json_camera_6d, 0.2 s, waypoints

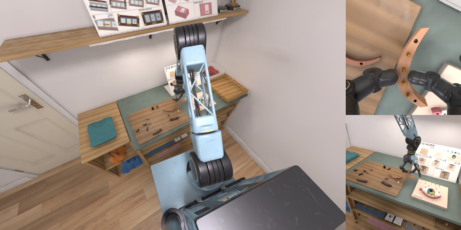R 58 -159 1141, -1 59 80, 65 -61 46, 13, tips 0 -20 159, 30 98 175, 0 16 161, -30 97 175. Camera 904, 0 -59 -81
{"arm": {"position": [0.058, -0.159, 1.141], "rotation": [-0.762, -0.525, 0.380, 0.647, -0.610, 0.456], "gripper": 0.013, "thumb": [0.000, -0.020, 0.159], "index": [0.030, 0.098, 0.175], "middle": [0.000, 0.016, 0.161], "ring": [-0.030, 0.097, 0.175]}}

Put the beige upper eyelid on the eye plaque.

{"arm": {"position": [0.102, -0.168, 1.148], "rotation": [-0.440, -0.723, 0.533, 0.898, -0.355, 0.260], "gripper": 0.000, "thumb": [0.000, -0.011, 0.154], "index": [0.030, 0.096, 0.176], "middle": [0.000, 0.003, 0.154], "ring": [-0.030, 0.095, 0.176]}}
